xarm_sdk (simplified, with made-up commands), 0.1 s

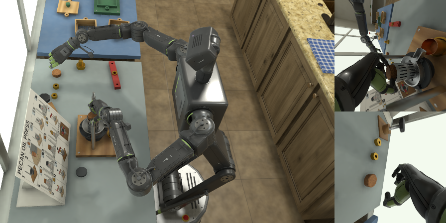R 685 -424 85, 55 -31 -78, 50 87 0, 33, tips 15 14 109, 15 80 110, 6 44 74, -10 41 66, -21 39 59. L 482 -9 156, 61 -13 -78, 17 98 -2, 25, tips 17 -19 106, 17 -73 107, 6 -44 67, -10 -41 59, -22 -41 54. Base. Camera 441 1003 1447, -18 -62 -77, -98 11 15
right.set_servo_cartesian([685.4, -423.7, 84.6, 179.8, 39.1, 149.8])
right.set_gripper_position(291)
right.move_thumb(15.0, 13.8, 109.0)
right.move_index(15.3, 79.7, 110.0)
right.move_middle(6.4, 43.7, 74.1)
right.move_ring(-9.7, 40.6, 65.8)
right.move_little(-21.0, 39.2, 59.5)
left.set_servo_cartesian([482.3, -8.6, 156.1, -178.2, 38.6, 171.1])
left.set_gripper_position(218)
left.move_thumb(16.6, -18.9, 106.5)
left.move_index(16.8, -73.4, 107.1)
left.move_middle(6.3, -43.8, 66.6)
left.move_ring(-10.3, -41.2, 59.5)
left.move_little(-21.7, -40.8, 53.6)
base.move(0.0, 0.0, 0.0)

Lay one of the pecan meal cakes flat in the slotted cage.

right.move_thumb(15.0, 13.7, 108.9)
right.move_index(14.9, 79.8, 110.0)
right.move_middle(6.4, 43.7, 73.4)
right.move_ring(-9.7, 40.6, 65.9)
right.move_little(-20.6, 38.5, 58.6)
left.set_servo_cartesian([482.8, -8.4, 155.9, -178.2, 38.6, 171.1])
left.set_gripper_position(251)
left.move_thumb(15.6, -15.3, 108.0)
left.move_index(16.8, -76.4, 107.2)
left.move_middle(6.3, -43.7, 67.1)
left.move_ring(-10.5, -41.4, 59.4)
left.move_little(-21.2, -40.8, 53.4)
base.move(-0.1, -0.1, 0.0)
